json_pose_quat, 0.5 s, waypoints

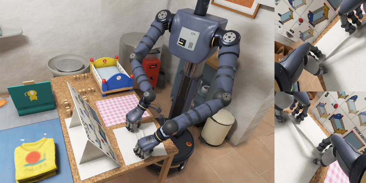R 569 30 16, 2 0 -100, 99 -12 2, 36, tips 15 9 125, 21 60 125, 4 60 126, -12 48 122, -28 49 109. L 647 176 15, 2 -1 -100, -79 61 -2, 48, tips 15 -6 125, 21 -68 126, 4 -70 125, -13 -57 122, -28 -55 110. Base. Camera 1194 518 859, -64 -51 -58, -68 73 11
{"right": {"position": [0.569, 0.030, 0.016], "rotation": [0.006, 0.748, 0.664, 0.007], "gripper": 0.036, "thumb": [0.015, 0.009, 0.125], "index": [0.021, 0.060, 0.125], "middle": [0.004, 0.060, 0.126], "ring": [-0.012, 0.048, 0.122], "little": [-0.028, 0.049, 0.109]}, "left": {"position": [0.647, 0.176, 0.015], "rotation": [0.005, -0.443, 0.897, -0.010], "gripper": 0.048, "thumb": [0.015, -0.006, 0.125], "index": [0.021, -0.068, 0.126], "middle": [0.004, -0.070, 0.125], "ring": [-0.013, -0.057, 0.122], "little": [-0.028, -0.055, 0.110]}, "base": [0.000, 0.000, 0.000]}

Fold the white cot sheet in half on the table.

{"right": {"position": [0.568, 0.029, 0.012], "rotation": [0.008, 0.744, 0.668, 0.003], "gripper": 0.000, "thumb": [0.017, 0.042, 0.119], "index": [0.020, 0.044, 0.122], "middle": [0.004, 0.050, 0.123], "ring": [-0.012, 0.050, 0.122], "little": [-0.028, 0.052, 0.109]}, "left": {"position": [0.646, 0.179, 0.013], "rotation": [0.004, -0.446, 0.895, -0.008], "gripper": 0.024, "thumb": [0.015, -0.020, 0.124], "index": [0.021, -0.059, 0.125], "middle": [0.004, -0.062, 0.126], "ring": [-0.013, -0.056, 0.122], "little": [-0.028, -0.059, 0.109]}}
